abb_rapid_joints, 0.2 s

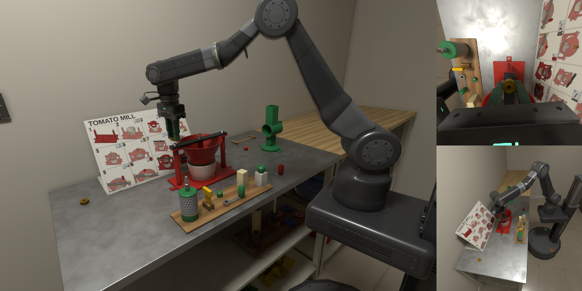R joints -32 45 57 0 77 -54, 616 270 211, 0 0 -100, 100 -6 0, 28. Torso joints 483. Base. Camera -53 730 475, 65 -67 -36, -73 -68 -4
MoveAbsJ [-32.0,45.3,57.0,-0.1,77.3,-54.3], vmax, fine, tool0;
g_MoveTo 28.2;
Set_torso [482.7];
Set_base [0.0,0.0,0.0];

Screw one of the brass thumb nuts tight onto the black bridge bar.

MoveAbsJ [-32.0,45.6,57.4,-0.1,76.7,-54.3], vmax, fine, tool0;
g_MoveTo 0.0;
Set_base [0.0,-0.1,0.0];
